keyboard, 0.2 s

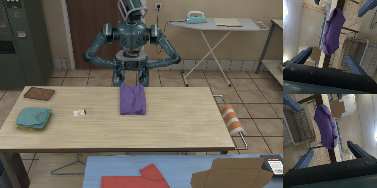R -113 1189 1795, 24 10 -96, 0 -99 -10, 110. L 24 1193 1800, -17 10 -98, -1 99 10, 110. Base. Camera 2050, 2 59 81, 100 -3 0

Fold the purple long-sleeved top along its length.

R> a4 f2 s18 L> d4 f3 s18
